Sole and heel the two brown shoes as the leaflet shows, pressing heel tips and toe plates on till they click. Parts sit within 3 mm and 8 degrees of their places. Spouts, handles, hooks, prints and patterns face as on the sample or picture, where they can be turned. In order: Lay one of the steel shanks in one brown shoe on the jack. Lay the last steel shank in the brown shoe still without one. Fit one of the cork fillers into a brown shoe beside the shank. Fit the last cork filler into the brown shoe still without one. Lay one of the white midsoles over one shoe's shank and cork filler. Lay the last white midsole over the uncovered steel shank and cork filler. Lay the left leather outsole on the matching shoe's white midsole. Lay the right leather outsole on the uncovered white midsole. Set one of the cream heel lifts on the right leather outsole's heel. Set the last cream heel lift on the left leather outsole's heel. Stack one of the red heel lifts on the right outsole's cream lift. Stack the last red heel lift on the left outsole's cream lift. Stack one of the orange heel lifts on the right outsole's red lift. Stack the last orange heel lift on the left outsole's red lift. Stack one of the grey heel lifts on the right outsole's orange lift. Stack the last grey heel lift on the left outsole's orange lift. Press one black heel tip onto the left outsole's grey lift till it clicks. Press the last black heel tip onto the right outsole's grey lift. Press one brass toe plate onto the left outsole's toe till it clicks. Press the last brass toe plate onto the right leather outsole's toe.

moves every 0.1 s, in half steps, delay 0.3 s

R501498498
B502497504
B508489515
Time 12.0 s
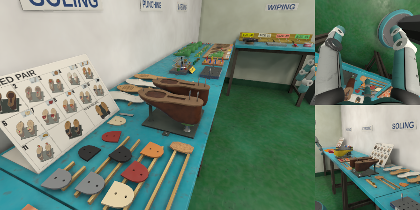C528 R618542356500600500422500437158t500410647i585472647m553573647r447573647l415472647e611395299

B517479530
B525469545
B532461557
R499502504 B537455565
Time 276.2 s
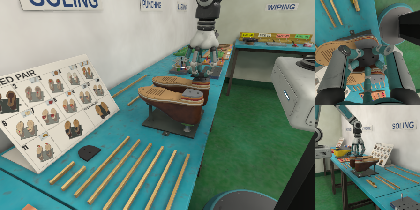C528 R544549416499600501493501400044t500472645i531489646m518526646r483525646l470489647e601416369

hold
hold
hold
hold
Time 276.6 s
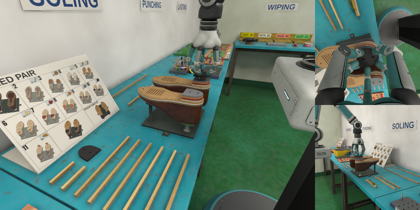C528 R546549418500600502494502400044t500472645i531489646m518526646r483525646l470489647e602416369

hold
R500500500
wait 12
R503500500
R503502500
R502506501
R502510501500498500500
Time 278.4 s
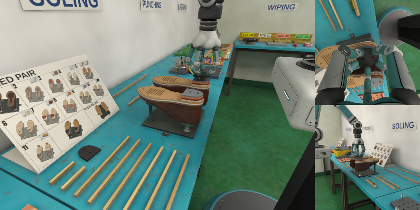C528 R546549418500600502494502400044t500472645i531489646m518526646r483525646l470489647e601416369

R503512500
R503512500
R502510501
R502506501
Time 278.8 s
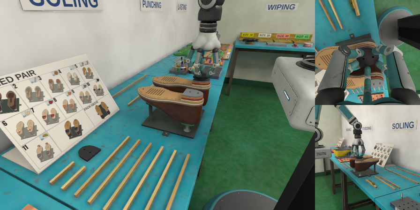C528 R546551418500600502495502400044t500472645i531489646m518526646r483525646l470489647e600416370

R503504500
hold
hold
hold
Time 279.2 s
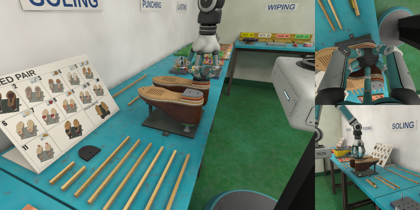C528 R546552418500600502495502400044t500472645i531489646m518526646r483525646l470489647e599416371

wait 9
R502504501
R502506501t500502499i490504496m496493497r504494497l510504496
R502512501t500503499i489504496m495492497r504493497l511504496
R503516500
R503522500
R502524501l511505496
R502528501
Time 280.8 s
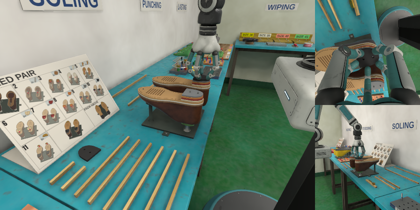C528 R546553418500600502495502400043t500473644i532489646m518526646r483525645l470489646e599416371

R502530501
Rr504493497
R502528501
R502522501
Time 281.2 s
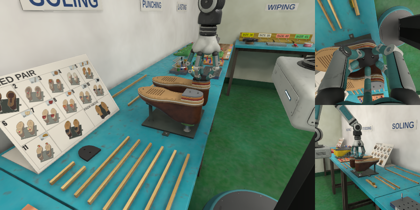C528 R546553418500600502495502400041t500475644i531489646m518525645r483524645l469489646e598416372

R502514501
R503506502
R503498502
R502496501
R502496501
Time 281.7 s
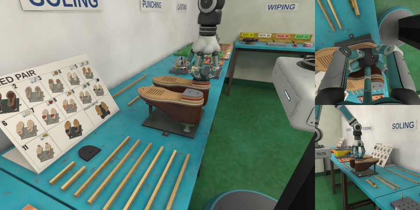C528 R546553418500600502495502400041t500475644i531489646m518525645r483524645l469489646e598417372

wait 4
R502496501
hold
Ri490504496m496493497r504494497l510505496
R502498501t500496501i495503498m499497498r501498499l505503498
R502500501t500492502i500501499m502501500r498502500l500501499
Rt500488503i505499500m505506501r494507501l494499500
Ri506499500m505506501r493507501l493499500
